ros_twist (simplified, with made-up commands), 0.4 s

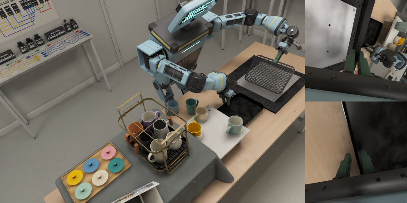R 390 74 29, 12 7 -99, 99 -1 12, 25. L 496 439 221, 2 -71 -71, 2 -71 71, 9. Base. Camera 1071 -899 1237, -63 36 -69, 62 77 -16

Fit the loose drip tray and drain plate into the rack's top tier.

right_twist: {linear: {x: 0.000, y: 0.000, z: -0.001}, angular: {x: 0.00, y: 0.00, z: 0.00}}
right_gripper: {position: 0.001}
left_twist: {linear: {x: 0.000, y: 0.000, z: 0.000}, angular: {x: 0.00, y: 0.00, z: 0.00}}
left_gripper: {position: 0.000}
cmd_vel: {linear: {x: 0.000, y: 0.000}, angular: {z: 0.000}}
